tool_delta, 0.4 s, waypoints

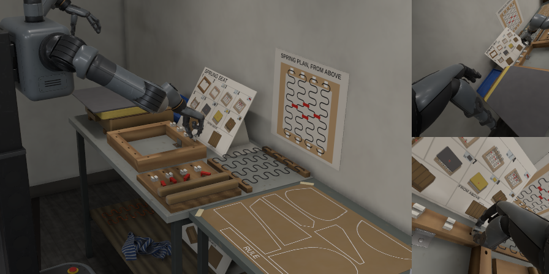R -37 897 2223, 6 100 -3, 96 -5 27, 6, tips 16 31 123, 25 62 124, 6 45 64, -14 42 57. L -539 568 2629, 17 98 3, -98 18 -7, 96, tips 17 13 122, 29 -106 123, 6 -107 125, -18 -107 121. Base. Camera 960, 0 38 93, 100 -1 0

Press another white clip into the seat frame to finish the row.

R500500506500500500494t506526490i498475489m500500500r500499501 L501500500t500500500 B500500500
